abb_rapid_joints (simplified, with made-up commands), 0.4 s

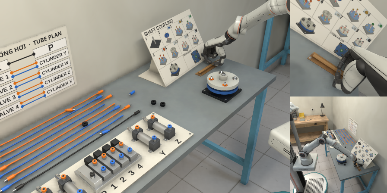R joints 10 43 84 35 28 -67, 796 -49 11, 0 1 -100, 96 28 1, 6, tips 24 44 154, 26 80 156, 9 62 100, -14 57 89, -30 56 80. Torso joints 516. Base. Camera -411 1036 880, 73 -39 -56, -50 -87 -4
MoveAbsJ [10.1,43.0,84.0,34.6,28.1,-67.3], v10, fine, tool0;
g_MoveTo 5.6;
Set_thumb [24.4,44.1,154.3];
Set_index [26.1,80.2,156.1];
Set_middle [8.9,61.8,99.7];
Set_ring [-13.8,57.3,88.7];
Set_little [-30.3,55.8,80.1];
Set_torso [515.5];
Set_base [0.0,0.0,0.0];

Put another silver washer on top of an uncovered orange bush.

MoveAbsJ [10.1,42.8,84.0,34.3,28.3,-67.0], v10, fine, tool0;
g_MoveTo 0.0;
Set_thumb [24.5,49.0,153.5];
Set_index [26.6,76.8,154.9];
Set_middle [9.0,61.8,96.5];
Set_ring [-13.8,58.3,85.7];
Set_little [-30.2,56.6,78.9];
Set_base [0.1,0.1,0.0];
